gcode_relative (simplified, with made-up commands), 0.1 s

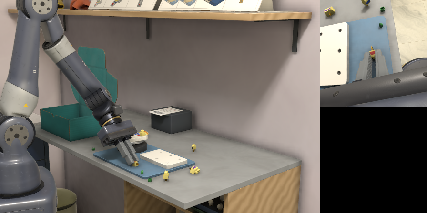R 396 -66 25, 33 -58 -74, -87 -49 0, 10. Camera 72 -1333 480, 30 93 -22, 95 -31 0

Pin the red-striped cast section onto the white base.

G91 G1 X0.7 Y0.2 Z5.2 A1.1 B-0.1 C-0.5 S7.7
